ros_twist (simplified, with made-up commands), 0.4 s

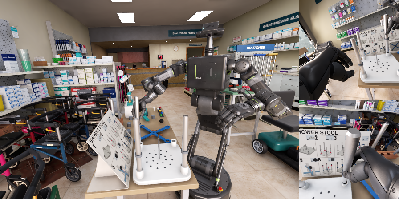R 585 -200 240, 48 19 -86, 39 -92 1, 17, tips 15 29 125, 24 61 126, 6 60 125, -10 43 56, -22 41 51. L 467 225 270, 26 -50 -82, -83 32 -46, 11, tips 15 -34 125, 21 -60 125, 4 -60 125, -12 -61 122, -28 -63 110. Base. Camera 1100 361 552, -72 -64 -26, -66 75 -4

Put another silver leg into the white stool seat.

right_twist: {linear: {x: -0.001, y: 0.001, z: -0.070}, angular: {x: -0.04, y: 0.03, z: 0.00}}
right_gripper: {position: 0.002}
right_thumb: {thumb_x: 0.000, thumb_y: 0.000, thumb_z: 0.000}
right_index: {index_x: 0.000, index_y: 0.000, index_z: 0.000}
right_middle: {middle_x: 0.000, middle_y: 0.000, middle_z: 0.000}
right_ring: {ring_x: 0.000, ring_y: 0.000, ring_z: 0.000}
right_little: {little_x: 0.000, little_y: 0.000, little_z: 0.000}
left_twist: {linear: {x: 0.000, y: 0.000, z: 0.000}, angular: {x: 0.00, y: 0.00, z: 0.00}}
left_gripper: {position: 0.012}
left_thumb: {thumb_x: 0.000, thumb_y: 0.000, thumb_z: 0.000}
left_index: {index_x: 0.000, index_y: 0.000, index_z: 0.000}
left_middle: {middle_x: 0.000, middle_y: 0.000, middle_z: 0.000}
left_ring: {ring_x: 0.000, ring_y: 0.000, ring_z: 0.000}
left_little: {little_x: 0.000, little_y: 0.000, little_z: 0.000}
cmd_vel: {linear: {x: 0.000, y: 0.000}, angular: {z: 0.000}}
